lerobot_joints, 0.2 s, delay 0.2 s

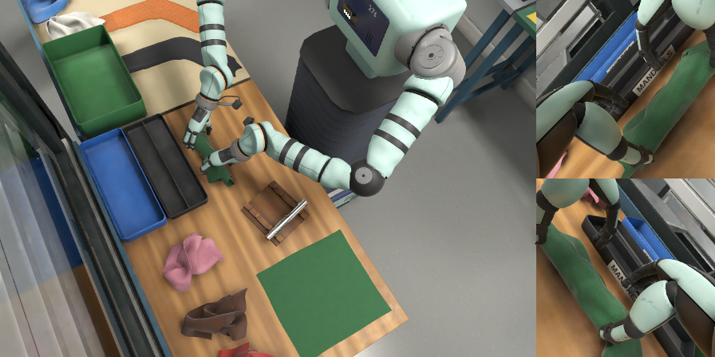R joints 75 35 -94 84 45 -44 90, 550 -31 843, 5 11 -99, 92 37 8, 59, tips 13 3 104, 18 75 105, 3 75 105. L joints 57 37 -69 91 43 -63 86, 544 73 843, 6 -10 -99, -98 18 -8, 65, tips 12 0 104, 17 -78 105, 4 -78 105. Torso joints 292. Base. Camera 751 552 1938, -27 -31 -91, -87 49 8
{"right_j1.pos": 75.4, "right_j2.pos": 35.1, "right_j3.pos": -94.2, "right_j4.pos": 84.4, "right_j5.pos": 44.7, "right_j6.pos": -43.5, "right_j7.pos": 89.9, "right_grip.pos": 73, "right_thumb_x.pos": 12.6, "right_thumb_y.pos": 3.4, "right_thumb_z.pos": 104.4, "right_index_x.pos": 17.7, "right_index_y.pos": 75.1, "right_index_z.pos": 105.2, "right_middle_x.pos": 3.2, "right_middle_y.pos": 74.9, "right_middle_z.pos": 104.9, "left_j1.pos": 56.5, "left_j2.pos": 37.4, "left_j3.pos": -69.4, "left_j4.pos": 90.6, "left_j5.pos": 43.2, "left_j6.pos": -63.5, "left_j7.pos": 86.4, "left_grip.pos": 81, "left_thumb_x.pos": 12.4, "left_thumb_y.pos": -0.3, "left_thumb_z.pos": 104.4, "left_index_x.pos": 17.4, "left_index_y.pos": -78.4, "left_index_z.pos": 105.2, "left_middle_x.pos": 3.6, "left_middle_y.pos": -78.2, "left_middle_z.pos": 105.3, "t1.pos": 292.3, "forward.pos": 0.0, "left.pos": 0.0, "turn_left.pos": 0.0}

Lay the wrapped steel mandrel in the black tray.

{"right_j1.pos": 72.7, "right_j2.pos": 33.2, "right_j3.pos": -94.0, "right_j4.pos": 81.2, "right_j5.pos": 41.7, "right_j6.pos": -41.8, "right_j7.pos": 89.7, "right_grip.pos": 74, "right_thumb_x.pos": 12.7, "right_thumb_y.pos": 4.0, "right_thumb_z.pos": 105.1, "right_index_x.pos": 17.0, "right_index_y.pos": 74.7, "right_index_z.pos": 105.1, "right_middle_x.pos": 3.2, "right_middle_y.pos": 75.1, "right_middle_z.pos": 104.9, "left_j1.pos": 55.5, "left_j2.pos": 35.9, "left_j3.pos": -71.1, "left_j4.pos": 87.3, "left_j5.pos": 40.0, "left_j6.pos": -60.1, "left_j7.pos": 86.6, "left_grip.pos": 82, "left_thumb_x.pos": 12.6, "left_thumb_y.pos": -0.2, "left_thumb_z.pos": 104.5, "left_index_x.pos": 17.4, "left_index_y.pos": -78.3, "left_index_z.pos": 105.2, "left_middle_x.pos": 3.6, "left_middle_y.pos": -78.4, "left_middle_z.pos": 105.3, "t1.pos": 292.0, "forward.pos": 0.2, "left.pos": 0.0, "turn_left.pos": 0.0}
